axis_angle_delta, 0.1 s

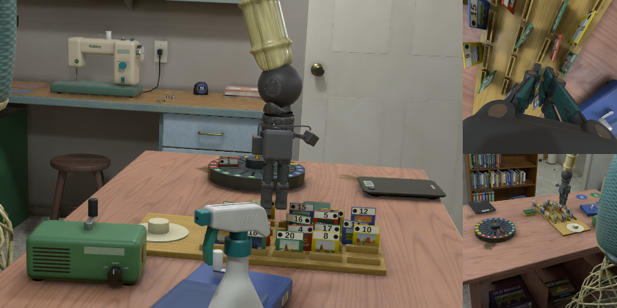R 634 -512 872, 0 0 -100, -39 -92 0, 8. Base. Camera -16 -1784 1271, 39 90 -21, 92 -39 4

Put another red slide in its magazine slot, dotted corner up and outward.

position: -1.1 0.5 -1.2; gripper: 0.9
base: 0.0 0.0 0.0
